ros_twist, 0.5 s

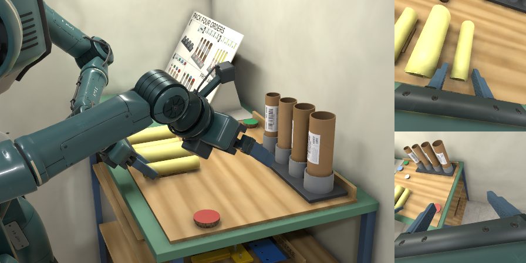R 474 -328 262, 64 44 -64, 57 -82 1, 110. L 353 100 31, 70 12 -70, 18 -98 1, 51. Base. Camera 265 -1173 656, 15 91 -38, 98 -17 -3

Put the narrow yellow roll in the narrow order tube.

right_twist: {linear: {x: 0.000, y: 0.000, z: 0.000}, angular: {x: 0.00, y: 0.00, z: 0.00}}
right_gripper: {position: 0.110}
left_twist: {linear: {x: 0.007, y: 0.003, z: -0.001}, angular: {x: 0.00, y: 0.00, z: 0.00}}
left_gripper: {position: 0.026}
cmd_vel: {linear: {x: 0.000, y: 0.000}, angular: {z: 0.000}}
